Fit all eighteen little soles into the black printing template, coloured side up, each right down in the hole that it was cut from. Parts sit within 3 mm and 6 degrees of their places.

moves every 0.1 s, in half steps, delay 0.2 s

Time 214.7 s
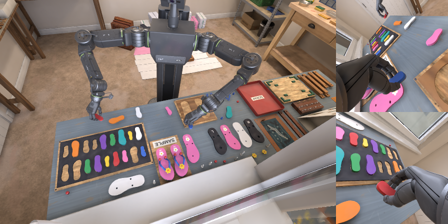C554 R407710390500600498469498405022t512522605i520557605m505557605r492534552l482533548e385637478 L540710385502600495597500525017t513476605i520447606m506447605r492466552l482466547e615631429

R584498502496406501500t502503500r499501499l500501499 L407498516494496500500
R585500501495406502500 L407498516494496500500
R585500501495406502500 L407498516496496501500
R587498501495406502500 L409500516496496501500
R587498501496406501500t500504499 L425498514496496501500
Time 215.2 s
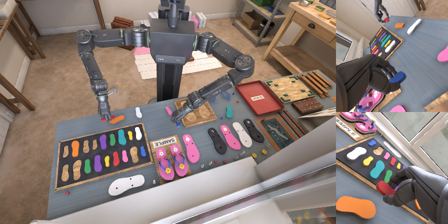C554 R424710390501600496534496406023t514522605i520557605m505557605r491534552l482534547e386636474 L521710388503600491596500528017t513476605i520447606m506447605r492466552l482466547e602630420

R587498499496406501500e520514439 L445498510e470516483
R589498500495406502500e524518432 L470498506e474506489
R590498503495406502500
R589498502494406504500
R589498502494406504500
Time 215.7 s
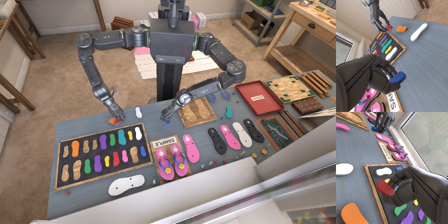C554 R441710390501600494585496448022t514522605i520557605m505557605r491535551l482534547e390638462 L508710390503599489596500530017t513476605i520447606m506447605r492466552l482466547e594633416

R587498501494406504500
R584498502496410505500e560512411
R569498503496424505500e555504424
R552498504497444503500
R531498503497468501500
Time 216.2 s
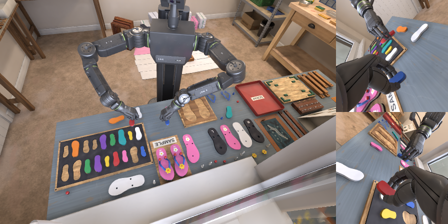C554 R459710390503600492599498511022t514522605i520557605m505557605r491535551l482534547e399640446 L508710390503599489596500530017t513476605i520447606m506447605r492466552l482466547e594633416

Rt499503499
hold
hold
hold
hold
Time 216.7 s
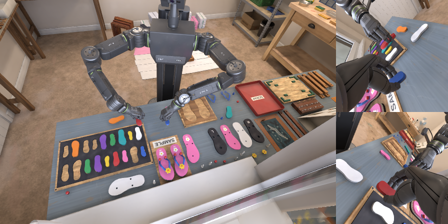C554 R464709390503600491595499530022t513522604i520557605m505557605r491535551l482534547e403640442 L508710390503599489596501530017t513476605i520447606m506447605r492466552l482466547e594633416

hold
R499500504
hold
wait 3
B501498500
B503492500
